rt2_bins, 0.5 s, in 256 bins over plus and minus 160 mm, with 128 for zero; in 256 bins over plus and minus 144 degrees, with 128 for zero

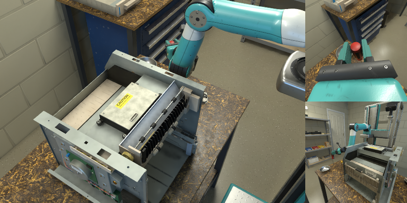R 781 -247 190, 74 -62 -25, -64 -77 1, 30. Camera 278 664 941, 38 -57 -73, -83 -55 0

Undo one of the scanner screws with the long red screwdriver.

0 128 127 127 139 140 129 179
